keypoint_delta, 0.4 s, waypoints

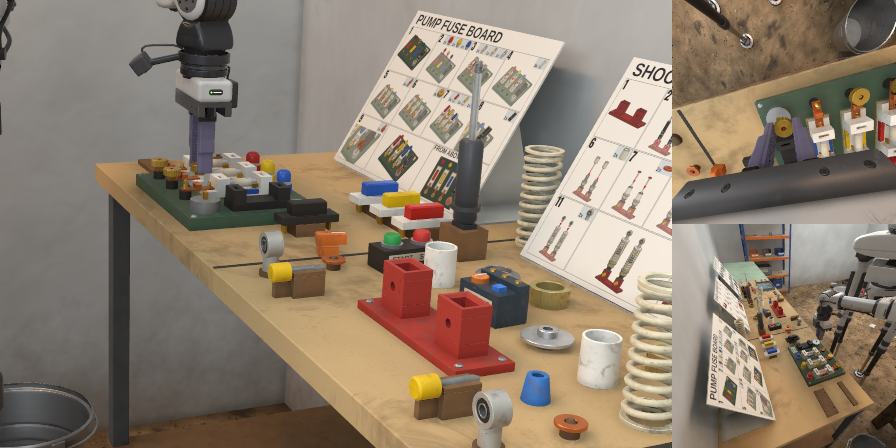R -167 353 1509, -1 100 0, -40 -1 92, 24. Base. Camera 1208, 2 28 96, 100 -6 0

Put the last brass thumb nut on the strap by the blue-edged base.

R476504545499499527502499471 B500500500
